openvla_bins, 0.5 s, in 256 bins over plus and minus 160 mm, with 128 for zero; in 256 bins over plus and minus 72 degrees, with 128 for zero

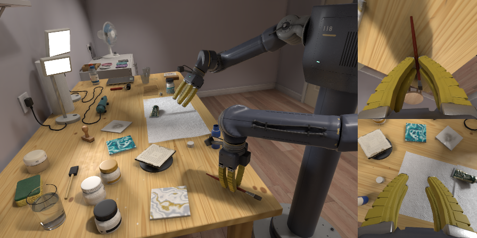R 1 -83 1043, -55 82 16, -35 -40 85, 45. L 172 218 705, 6 89 44, 64 -38 67, 5. Camera 543, -6 -89 -45

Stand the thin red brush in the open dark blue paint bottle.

128 128 128 128 128 128 101 126 122 125 128 127 127 8
